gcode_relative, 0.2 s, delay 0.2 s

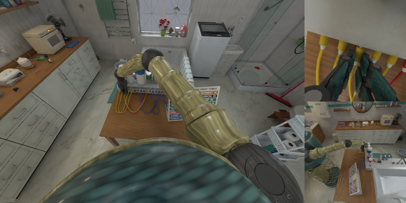R 927 14 852, 0 -1 -100, -38 -92 1, 12. Base. Head -18 52. Camera 122 -23 1661, 59 -19 -79, -31 -95 0

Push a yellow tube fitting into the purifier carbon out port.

G91 G1 X1.4 Y-1.1 Z0.3 A0.0 B0.0 C0.0 S0.0
